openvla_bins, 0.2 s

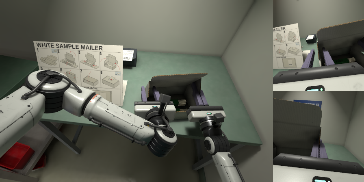R 268 -25 602, -3 -82 57, 100 -1 4, 2. L 51 -6 555, -5 -50 86, 100 -1 5, 36. Base. Head 2 50. Camera 582, 0 -64 -77

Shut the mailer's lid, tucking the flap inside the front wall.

128 128 128 128 128 128 7 126 128 115 97 128 137 71 128 128 128 128 128
